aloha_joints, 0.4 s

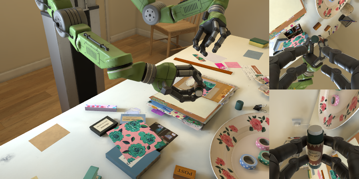R joints 9 -11 66 31 89 -64 112, 671 -94 167, 67 68 -30, -18 -25 -95, 15, tips 18 -14 146, 18 18 145, -18 18 145, -18 -16 145. L joints 6 13 25 78 94 -114 -159, 613 48 235, 29 -80 -53, 78 -12 61, 24, tips 19 20 147, 18 -20 146, -18 -20 146, -18 20 147. Torso joints 689. Camera 935 -676 541, -57 63 -53, 74 67 0
[0.111, 0.234, 0.444, 1.359, 1.637, -1.997, -2.769, 0.19, 0.019, 0.020, 0.147, 0.018, -0.020, 0.146, -0.018, -0.020, 0.146, -0.018, 0.020, 0.147, 0.157, -0.200, 1.154, 0.544, 1.551, -1.123, 1.958, 0.12, 0.018, -0.014, 0.146, 0.018, 0.018, 0.145, -0.018, 0.018, 0.145, -0.018, -0.016, 0.145, 0.689]

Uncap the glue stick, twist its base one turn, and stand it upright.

[0.115, 0.233, 0.448, 1.360, 1.646, -2.008, -2.762, 0.19, 0.019, 0.020, 0.147, 0.018, -0.020, 0.146, -0.018, -0.020, 0.146, -0.018, 0.021, 0.146, 0.187, -0.111, 0.952, 0.702, 1.394, -1.018, 1.211, 0.00, 0.018, 0.015, 0.130, 0.018, -0.022, 0.122, -0.018, -0.025, 0.116, -0.018, 0.024, 0.120, 0.689]
